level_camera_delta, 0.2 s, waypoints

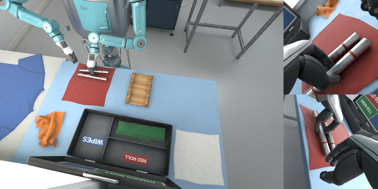R -438 776 671, 1 100 -2, 60 -2 -80, 24, tips 15 27 125, 21 66 125, 4 66 125. L -299 816 604, -1 100 -4, 17 4 99, 14, tips 16 -32 124, 19 -61 125, 4 -61 125. Base. Camera 1683, 3 89 46, 100 -3 0

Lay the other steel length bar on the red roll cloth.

R500500500500500500501t501500500i500500500m500500500 L500500500500500500499t499501500i504501500m499499500 B500501500
